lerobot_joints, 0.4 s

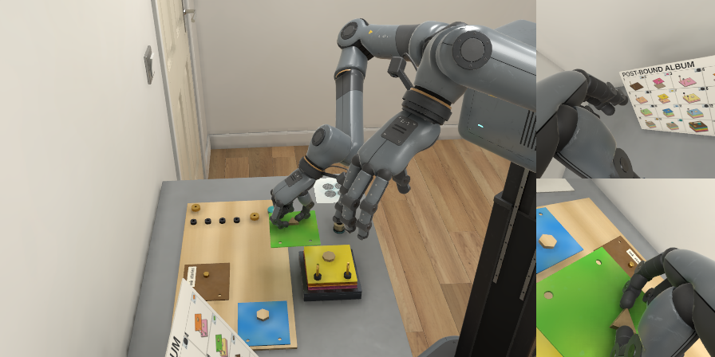R joints -13 81 -31 131 12 -56 87, 433 -338 983, 0 2 -100, 94 -34 -1, 9, tips 17 28 108, 25 62 110, 6 45 63, -13 42 57. L joints 98 57 -64 86 -102 85 -129, 604 59 1367, 0 0 -100, -100 0 0, 96, tips 17 13 122, 29 -106 123, 6 -107 125, -18 -107 121. Torso joints 817. Base. Camera 1103 476 1858, -49 -66 -58, -79 61 -3
{"right_j1.pos": -12.6, "right_j2.pos": 80.6, "right_j3.pos": -30.7, "right_j4.pos": 130.8, "right_j5.pos": 12.0, "right_j6.pos": -56.5, "right_j7.pos": 87.2, "right_grip.pos": 9, "right_thumb_x.pos": 16.7, "right_thumb_y.pos": 27.7, "right_thumb_z.pos": 107.7, "right_index_x.pos": 25.3, "right_index_y.pos": 61.7, "right_index_z.pos": 109.5, "right_middle_x.pos": 5.6, "right_middle_y.pos": 44.5, "right_middle_z.pos": 63.2, "right_ring_x.pos": -13.5, "right_ring_y.pos": 41.9, "right_ring_z.pos": 56.8, "left_j1.pos": 98.5, "left_j2.pos": 57.0, "left_j3.pos": -64.3, "left_j4.pos": 85.9, "left_j5.pos": -102.4, "left_j6.pos": 84.8, "left_j7.pos": -129.3, "left_grip.pos": 100, "left_thumb_x.pos": 16.9, "left_thumb_y.pos": 12.6, "left_thumb_z.pos": 122.0, "left_index_x.pos": 29.1, "left_index_y.pos": -106.0, "left_index_z.pos": 123.5, "left_middle_x.pos": 5.6, "left_middle_y.pos": -106.9, "left_middle_z.pos": 124.6, "left_ring_x.pos": -18.0, "left_ring_y.pos": -107.0, "left_ring_z.pos": 121.0, "t1.pos": 817.3, "forward.pos": 0.0, "left.pos": 0.0, "turn_left.pos": 0.0}

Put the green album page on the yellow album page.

{"right_j1.pos": -10.3, "right_j2.pos": 70.4, "right_j3.pos": -42.3, "right_j4.pos": 137.3, "right_j5.pos": -1.3, "right_j6.pos": -69.9, "right_j7.pos": 90.6, "right_grip.pos": 0, "right_thumb_x.pos": 17.6, "right_thumb_y.pos": 33.6, "right_thumb_z.pos": 105.4, "right_index_x.pos": 24.3, "right_index_y.pos": 53.5, "right_index_z.pos": 105.6, "right_middle_x.pos": 5.6, "right_middle_y.pos": 44.0, "right_middle_z.pos": 63.9, "right_ring_x.pos": -13.3, "right_ring_y.pos": 41.9, "right_ring_z.pos": 56.8, "left_j1.pos": 98.5, "left_j2.pos": 56.9, "left_j3.pos": -64.4, "left_j4.pos": 85.9, "left_j5.pos": -102.4, "left_j6.pos": 84.7, "left_j7.pos": -129.3, "left_grip.pos": 100, "left_thumb_x.pos": 16.9, "left_thumb_y.pos": 12.6, "left_thumb_z.pos": 122.0, "left_index_x.pos": 29.1, "left_index_y.pos": -106.0, "left_index_z.pos": 123.5, "left_middle_x.pos": 5.6, "left_middle_y.pos": -106.9, "left_middle_z.pos": 124.6, "left_ring_x.pos": -18.0, "left_ring_y.pos": -107.0, "left_ring_z.pos": 121.0, "t1.pos": 817.5, "forward.pos": 0.0, "left.pos": 0.0, "turn_left.pos": 0.0}
